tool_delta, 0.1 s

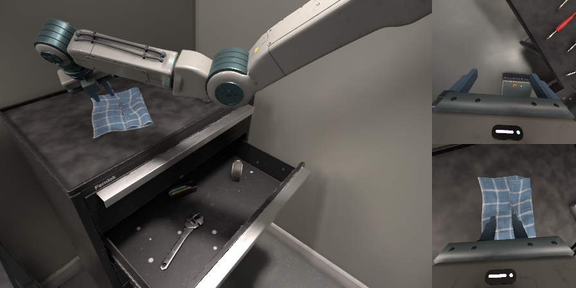R -304 338 645, 4 83 56, 88 -29 37, 32. L -280 373 -147, 0 100 0, -7 0 100, 110. Camera 715, 3 61 79, 100 -5 0

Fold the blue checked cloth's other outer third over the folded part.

R485478485520500511500 L501500500500500500500
